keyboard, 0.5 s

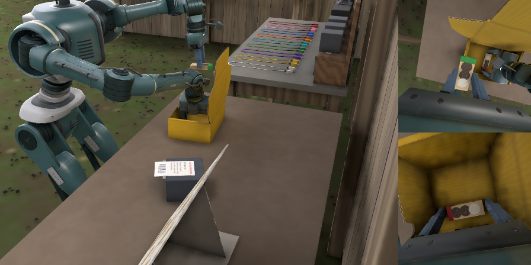R 3 725 1450, 9 94 32, 96 0 -27, 91. L 13 532 1567, 14 99 -5, -28 -1 -96, 32. Base. Camera 747, 0 47 88, 100 -1 0

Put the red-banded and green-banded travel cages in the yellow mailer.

R> r63 x20 L> x2
